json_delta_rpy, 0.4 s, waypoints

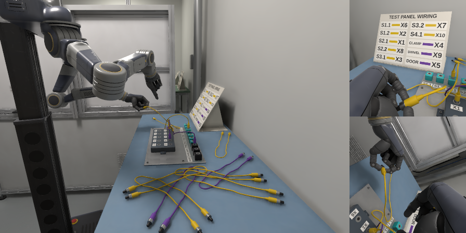R 456 -88 246, 35 3 -94, 15 99 8, 12, tips 15 28 124, 15 66 125, 7 44 74, -9 40 66, -21 39 59. L 426 62 142, 41 -48 -78, -90 -38 -24, 2, tips 17 -35 106, 18 -57 107, 7 -45 63, -10 -43 56, -22 -41 51. Base. Camera 190 -1059 405, 34 90 -26, 93 -36 -1

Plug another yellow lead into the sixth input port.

{"right": {"position": {"x": 4.2, "y": 24.0, "z": -1.2}, "rotation": {"roll": 0.4, "pitch": -6.6, "yaw": 8.1}, "thumb": {"thumb_x": 0.1, "thumb_y": -0.1, "thumb_z": 0.0}, "index": {"index_x": -0.1, "index_y": 0.3, "index_z": 0.0}, "middle": {"middle_x": -0.1, "middle_y": -0.7, "middle_z": -0.7}, "ring": {"ring_x": -0.1, "ring_y": 0.5, "ring_z": -0.3}, "little": {"little_x": 0.3, "little_y": -0.3, "little_z": -0.9}}, "left": {"position": {"x": 10.0, "y": -8.0, "z": 6.9}, "rotation": {"roll": -6.7, "pitch": -8.1, "yaw": -13.4}, "grip": 0.00, "thumb": {"thumb_x": 1.3, "thumb_y": -6.0, "thumb_z": -2.1}, "index": {"index_x": 1.0, "index_y": 6.1, "index_z": -2.8}, "middle": {"middle_x": 0.0, "middle_y": 0.0, "middle_z": -1.0}, "ring": {"ring_x": -0.1, "ring_y": -0.2, "ring_z": -0.4}, "little": {"little_x": 0.0, "little_y": -1.0, "little_z": -1.0}}, "base": {"forward": 0.0, "left": 0.1, "turn_left": 0.0}}
